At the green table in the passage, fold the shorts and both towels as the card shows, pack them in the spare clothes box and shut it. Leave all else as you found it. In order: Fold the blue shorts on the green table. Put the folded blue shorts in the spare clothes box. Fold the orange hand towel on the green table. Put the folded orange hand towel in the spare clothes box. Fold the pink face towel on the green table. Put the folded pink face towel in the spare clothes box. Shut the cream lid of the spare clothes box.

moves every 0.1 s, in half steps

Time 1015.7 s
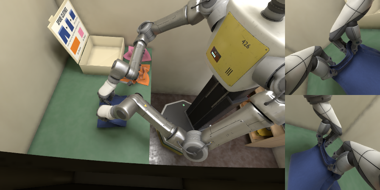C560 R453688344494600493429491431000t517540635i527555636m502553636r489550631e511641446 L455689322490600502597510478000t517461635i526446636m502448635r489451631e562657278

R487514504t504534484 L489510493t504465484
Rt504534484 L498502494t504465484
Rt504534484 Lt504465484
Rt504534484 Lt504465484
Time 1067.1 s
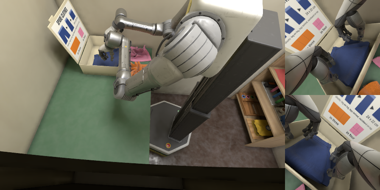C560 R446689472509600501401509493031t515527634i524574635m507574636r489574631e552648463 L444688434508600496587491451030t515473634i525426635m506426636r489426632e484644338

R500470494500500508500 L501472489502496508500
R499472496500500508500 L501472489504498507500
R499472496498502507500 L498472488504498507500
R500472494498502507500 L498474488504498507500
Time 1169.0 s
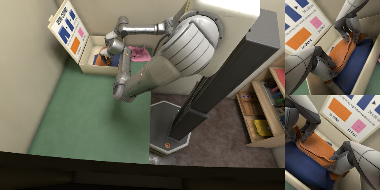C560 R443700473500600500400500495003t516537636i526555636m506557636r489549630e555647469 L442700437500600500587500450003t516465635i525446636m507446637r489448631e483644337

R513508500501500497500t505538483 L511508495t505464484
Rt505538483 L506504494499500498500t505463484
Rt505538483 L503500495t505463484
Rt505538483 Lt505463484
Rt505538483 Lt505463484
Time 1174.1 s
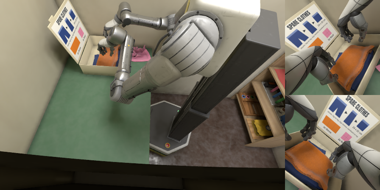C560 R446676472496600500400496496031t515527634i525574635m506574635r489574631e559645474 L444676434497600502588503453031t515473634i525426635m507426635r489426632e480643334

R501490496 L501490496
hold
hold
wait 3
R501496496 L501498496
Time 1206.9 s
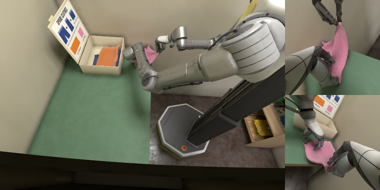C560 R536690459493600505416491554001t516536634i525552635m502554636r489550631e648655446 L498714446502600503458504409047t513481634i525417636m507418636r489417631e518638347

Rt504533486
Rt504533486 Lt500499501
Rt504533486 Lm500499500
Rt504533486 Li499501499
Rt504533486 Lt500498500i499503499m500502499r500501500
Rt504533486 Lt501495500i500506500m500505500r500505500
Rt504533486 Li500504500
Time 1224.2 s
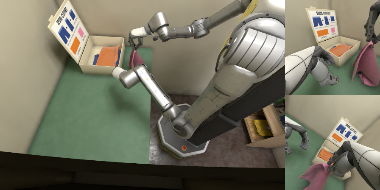C560 R490657427483598502402483512001t516536634i525551635m502554637r489550631e599641458 L476679391521585549588506453045t514480634i525419636m506418635r489418631e555656301

Rt504533486 L518530505513492490500
Rt504533486 L518530509513494490500
Rt504533486 L518532511513494490500
Rt504533486 L518532511513494490500e515502500
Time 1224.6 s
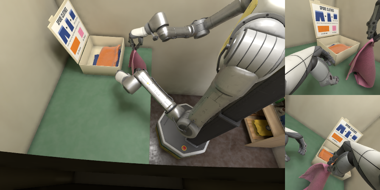C560 R490657427483598502402483512001t516536634i525551635m502554637r489550631e599641458 L480687393525577559591503458045t514480634i525419636m506418635r489418631e561657302

Rt504533486 L517532514513494490500e505498490
Rt504533486 L517532514512494490500e505500496
Rt504533486 L517532516512494490500e510502505
Rt504533486 L517530516512494490500e504500501
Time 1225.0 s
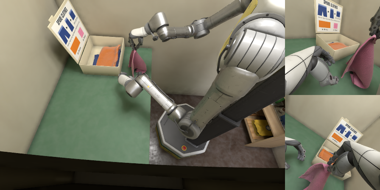C560 R490657427483598502402483512001t516536634i525551635m502554637r489550631e599641458 L483693397528569567593499462045t514480634i525419636m506418635r489418631e563657301

Rt504533486 L517528516512494492500e497498490
Rt504533486 L517530514510496493500
Rt504533486 L515528514510496493500
Rt504533486 L513524515508496493500
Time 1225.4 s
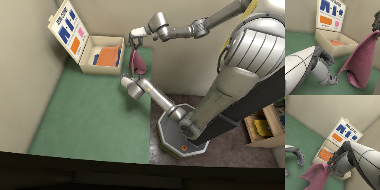C560 R490657427483598502402483512001t516536634i525551635m502554637r489550631e599641458 L486700400529561573594497465045t514480634i525419636m506418635r489418631e564657300

Rt504533486 L509514508505496496500
Rt504533486
Rt504533486 L502498499500500500500
Rt504533486
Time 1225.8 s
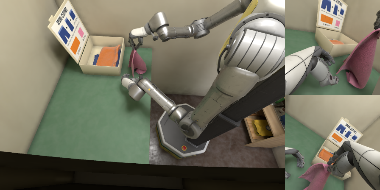C560 R490657427483598502402483512001t516536634i525551635m502554637r489550631e599641458 L487701401529560574594496466045t514480634i525419636m506418635r489418631e564657301

Rt504533486 L502498499
Rt504533486 L503498501
Rt504533486 L504500507e492500502
Rt504533486 L504502513e488500502
Rt504533486 L503504516e485500505
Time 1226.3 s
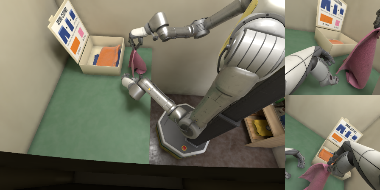C560 R490657427483598502402483512001t516536634i525551635m502554637r489550631e599641458 L487701402529560574594496466045t514480634i525419636m506418635r489418631e563657301

Rt504533486 L505506517e488500508
Rt504533486 L504506520e492500513
Rt504533486 L505506522
Rt504533486 L505506524
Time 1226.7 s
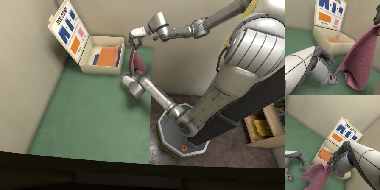C560 R490657427483598502402483512001t516536634i525551635m502554637r489550631e599641458 L487703407530560574594496466045t514480634i525419636m506418635r489418631e562658304

Rt504533486 L505506524e490500514
Rt504533486 L505506522e484500509
Rt504533486 L504508520e487500510
Rt504533486 L504506520e487500512
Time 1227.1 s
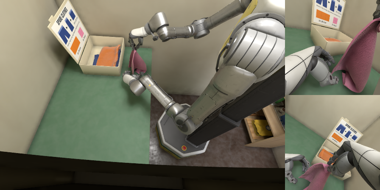C560 R490657427483598502402483512001t516536634i525551635m502554637r489550631e599641458 L488705412530560574594496466045t514480634i525419636m506418635r489418631e560658306

Rt504533486 L503504518e487498510
Rt504533486 L505504515e488498510
Rt504533486 L504504513e488500510
Rt504533486 L503502510e492500507
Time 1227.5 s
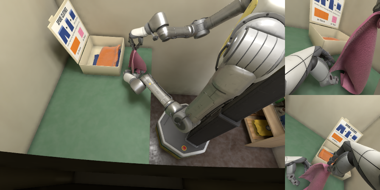C560 R490657427483598502402483512001t516536634i525551635m502554637r489550631e599641458 L488707415530560574594496466045t514480634i525419636m506418635r489418631e558657308

Rt504533486
Rt504533486
Rt504533486
Rt504533486
Rt504533486
Rt504533486
Rt504533486 L501498497
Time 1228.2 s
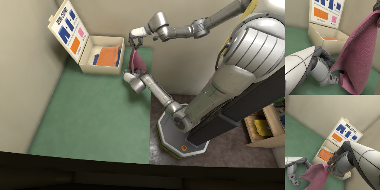C560 R490657427483598502402483512001t516536634i525551635m502554637r489550631e599641458 L488707416529560574594496466045t514480634i525419636m506418635r489418631e557658308

Rt504533486
Rt504533486
Rt504533486
Rt504533486
Rt504533486 Lt501496500i500505499m500503500r500503500
Rt504533486 L503496501t501495500i500507499m500505500r500505500
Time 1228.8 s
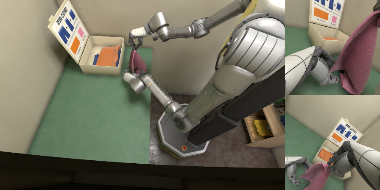C560 R490657427483598502402483512001t516536634i525551635m502554637r489550631e599641458 L488707416529560574594496466042t514478634i525422635m506420635r489419631e557657308

Rt504533486 Lt501495500i500506500
Rt504533486 L501496502t501496500i500504500m500505500r500505500
Rt504533486 L501496502t501497500i500504500m500505500r500505500
Rt504533486 L503496501t500497500i500505500m500505500r500505500
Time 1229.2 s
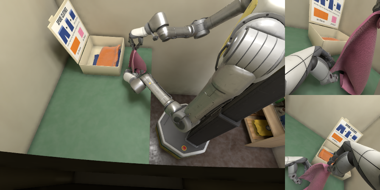C560 R490657427483598502402483512001t516536634i525551635m502554637r489550631e599641458 L488706416530560574594496466030t515474634i525428635m506426635r489426631e557657308

Rt504533486 L502496499t500497500i500505500m500505500r500505500
Rt504533486 L502496499t501497500i500505500m500505500r500505500
Rt504533486 L503496501t501496500i500505500m500505500r500505500
Rt504533486 L503496501i500505500m500505500r500505500
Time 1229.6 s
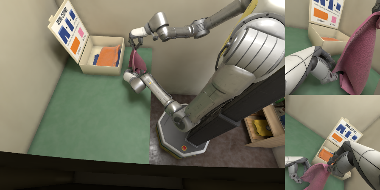C560 R490657427483598502402483512001t516536634i525551635m502554637r489550631e599641458 L488706416530560574594496466021t515470634i525434635m506432635r489432631e558658308

Rt504533486 Lt501496500i500505500m500505500r500505500
Rt504533486 Lt501496500i500505500m500505500r500505500
Rt504533486 Li500505500m500505500r500505500
Rt504533486 Lt501496500i500505500m500505500r500505500
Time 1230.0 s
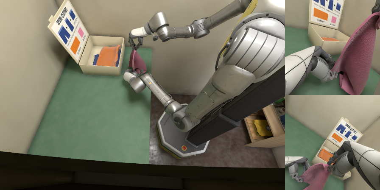C560 R490657427483598502402483512001t516536634i525551635m502554637r489550631e599641458 L488706416530560574594496466011t516466634i525440636m506438635r489438631e558658308

Rt504533486 Li500506500m500505500r500505500
Rt504533486 Lt501496501i500506500m500505500r500505500
Rt504533486 Lt501496500i500506499m500505500r500505500
Rt504533486 Lt501495501i500505499m500505500r500505500
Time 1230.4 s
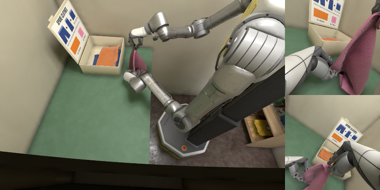C560 R490657427483598502402483512001t516536634i525551635m502554637r489550631e599641458 L488706416529560574594496466001t516462635i525446636m506444636r489444631e558658308

Rt504533486 Lt501494500m500505500r500505500
Rt504533486 Lt501493500m500505500
Rt504533486 Lt501495499m500502499
Rt504533486 Lt502482494i497509496m500506496
Rt504533486 Lt504470488i495515493m499510494
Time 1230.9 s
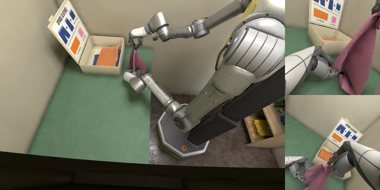C560 R490657427483598502402483512001t516536634i525551635m502554637r489550631e599641458 L488706416530560574594496466000t517460635i525446636m507445636r489448631e558658308

Rt504533486 Lt505462482i494520490m499513493
Rt504533486 Lt505463483
Rt504533486 Lt505464483i492518491
Rt504533486 Lt504465484
Rt504533486 Lt504465483
Rt504533486 Lt504465483
Rt504533486 Lt504465483
Rt504533486 L500496494498500501500t504465483
